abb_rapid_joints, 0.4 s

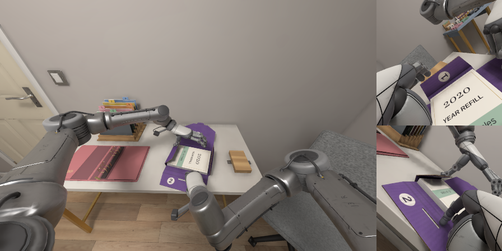R joints 72 23 -106 133 5 -96 112, 431 85 4, 24 10 -97, 90 37 25, 46, tips 12 8 133, 16 94 134, 7 47 80, -11 43 71. L joints 65 59 -66 97 128 -50 -60, 620 133 55, -1 -28 -96, 3 96 -28, 104, tips 6 39 115, 25 -142 112, 7 -143 112, -11 -143 108. Torso joints 641. Base. Camera 141 23 556, 79 19 -58, 24 -97 0
T_ROB_R: MoveAbsJ [71.9,23.1,-106.5,133.1,4.7,-96.1,112.4], vmax, fine, tool0;
T_ROB_R: g_MoveTo 46.4;
T_ROB_R: Set_thumb [11.7,7.8,133.1];
T_ROB_R: Set_index [15.9,94.2,134.2];
T_ROB_R: Set_middle [7.0,46.7,80.4];
T_ROB_R: Set_ring [-10.8,43.4,71.0];
T_ROB_L: MoveAbsJ [64.8,59.2,-65.8,97.4,127.5,-49.5,-60.3], vmax, fine, tool0;
T_ROB_L: g_MoveTo 103.7;
T_ROB_L: Set_thumb [5.7,39.0,114.8];
T_ROB_L: Set_index [24.8,-142.2,111.7];
T_ROB_L: Set_middle [6.5,-142.6,112.2];
T_ROB_L: Set_ring [-11.2,-143.1,108.3];
Set_torso [640.6];
Set_base [0.0,0.0,0.0];

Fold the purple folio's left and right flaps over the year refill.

T_ROB_R: MoveAbsJ [71.9,23.1,-106.4,133.0,5.1,-95.9,112.4], vmax, fine, tool0;
T_ROB_R: g_MoveTo 46.1;
T_ROB_R: Set_thumb [11.1,7.9,133.1];
T_ROB_R: Set_index [16.6,93.0,134.1];
T_ROB_R: Set_middle [7.0,46.7,80.5];
T_ROB_R: Set_ring [-10.8,43.4,71.1];
T_ROB_L: MoveAbsJ [62.7,57.1,-64.5,96.0,129.1,-48.3,-62.6], vmax, fine, tool0;
T_ROB_L: Set_thumb [5.9,39.0,114.9];
T_ROB_L: Set_index [24.8,-142.1,111.8];
T_ROB_L: Set_middle [6.5,-142.3,112.7];
T_ROB_L: Set_ring [-11.0,-142.8,108.2];
